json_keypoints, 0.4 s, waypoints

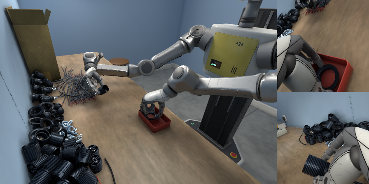R 747 -227 81, -32 76 -56, 86 48 16, 17, tips 15 26 134, 17 71 135, 7 48 68, -11 46 60. L 592 -14 23, 0 0 -100, -75 66 0, 33, tips 13 -16 134, 16 -83 135, 7 -47 69, -11 -45 61. Camera 934 392 455, -47 -72 -51, -85 53 4
{"right": {"points": [784.8, -318.8, 148.2, 730.7, -236.1, 77.6, 762.9, -218.4, 83.6], "thumb": [14.6, 26.3, 133.6], "index": [16.8, 71.0, 135.2], "middle": [7.4, 48.4, 67.6], "ring": [-10.9, 46.2, 60.2]}, "left": {"points": [592.1, -14.0, 143.3, 572.3, 3.6, 23.3, 612.2, -31.3, 23.3], "thumb": [12.9, -15.9, 133.8], "index": [16.5, -82.7, 135.3], "middle": [6.7, -47.3, 69.1], "ring": [-10.6, -45.0, 61.3]}}

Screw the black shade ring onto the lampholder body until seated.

{"right": {"points": [784.8, -318.8, 148.4, 737.1, -232.5, 79.0, 756.4, -221.9, 82.5], "thumb": [19.6, 66.1, 117.7], "index": [23.4, 33.0, 117.2], "middle": [7.4, 48.5, 67.6], "ring": [-10.9, 45.5, 60.3]}, "left": {"points": [595.0, -18.6, 184.4, 582.2, -6.5, 64.2, 610.4, -32.0, 64.7], "thumb": [13.8, -34.3, 131.1], "index": [18.2, -64.8, 132.2], "middle": [6.6, -48.0, 68.0], "ring": [-10.6, -47.0, 60.4]}}
